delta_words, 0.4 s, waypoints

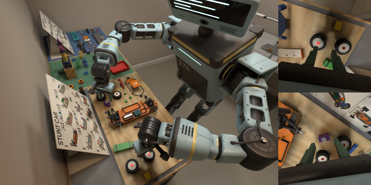R -173 659 561, -1 100 1, -95 -1 30, 54. L 54 652 242, 0 100 1, -86 0 -51, 39. Base. Camera 742, 3 73 68, 100 -4 0

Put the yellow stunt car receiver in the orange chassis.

R down 1 tipaway 0 L right 13 down 25 near 77 ccw 1
